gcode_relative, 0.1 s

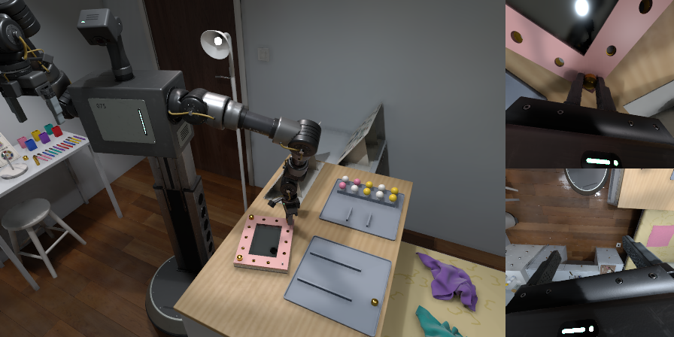R 383 -50 742, 0 0 -100, 0 100 0, 110. L -32 563 43, 0 0 -100, -93 -36 0, 22. Base. Camera 1014 683 1100, -78 -20 -59, -21 98 -6

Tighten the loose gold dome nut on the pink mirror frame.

T2 G91 G1 X0.0 Y0.0 Z0.0 A0.0 B0.0 C0.0 S37.5
